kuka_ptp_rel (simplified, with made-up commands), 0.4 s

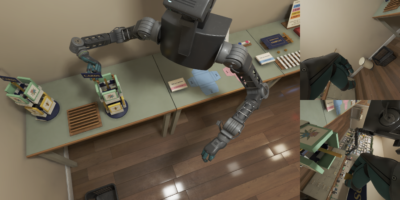R joints -24 46 48 111 126 -87 -138, 395 -430 456, 84 41 -36, -43 90 2, 6, tips 16 31 124, 16 60 125, 6 44 63, -10 42 56. L joints -15 44 6 126 38 -50 -21, 493 335 281, 42 20 -89, -76 60 -22, 24, tips 15 -27 125, 24 -66 126, 6 -66 125, -10 -40 66. Torso joints 552. Base. Camera 794 137 1311, -42 -21 -88, -43 90 -1

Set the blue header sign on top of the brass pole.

R: PTP_REL {A1 1.06, A2 -3.44, A3 -3.00, A4 -3.48, A5 7.03, A6 -12.69, A7 -12.62}
R: GRIP(0.0)
L: PTP_REL {A1 0.06, A2 -0.02, A3 -0.07, A4 -0.05, A5 -0.03, A6 0.03, A7 0.00}
L: GRIP(24.4)
